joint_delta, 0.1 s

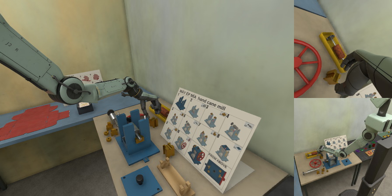R joints -25 28 54 -31 -53 24, 710 202 89, 4 -30 -95, 99 13 0, 59, tips 19 17 148, 31 95 150, 8 95 150, -13 48 79. Torso joints 825. Base. Camera 261 -510 553, 47 79 -38, 83 -54 -10

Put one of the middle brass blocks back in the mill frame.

R500503494499503502499i500500500m500500500r500500500 B500500500
